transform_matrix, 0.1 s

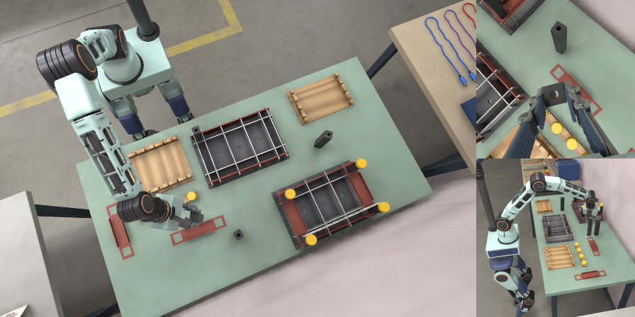R 654 49 1061, 20 32 -92, 85 -52 1, 29. Base. Camera 723 160 2031, -20 10 -98, 38 92 2
matrix: 0.477 0.855 0.204 0.654 0.791 -0.519 0.324 0.049 0.383 0.007 -0.924 1.061; gripper: 0.029
base: 0.000 0.000 0.000

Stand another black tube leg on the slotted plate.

matrix: 0.313 0.941 0.128 0.604 0.869 -0.338 0.360 0.089 0.382 -0.002 -0.924 1.073; gripper: 0.000
